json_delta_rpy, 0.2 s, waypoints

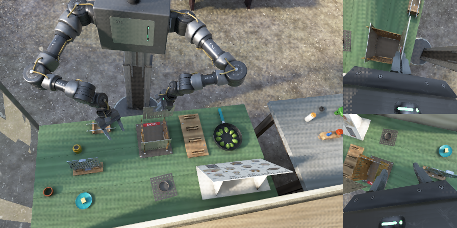R 573 -56 317, 43 38 -82, 66 -75 0, 70. L 394 156 288, 8 -41 -91, -98 -20 0, 2. Base. Camera 1062 110 1460, -48 9 -87, -1 99 11

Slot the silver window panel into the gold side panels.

{"right": {"position": {"x": 0.1, "y": 0.6, "z": 0.4}}, "left": {"position": {"x": 1.0, "y": -26.6, "z": -10.4}, "rotation": {"roll": -0.2, "pitch": 0.2, "yaw": -0.1}, "grip": 0.00}, "base": {"forward": 0.2, "left": 0.0, "turn_left": 0.0}}
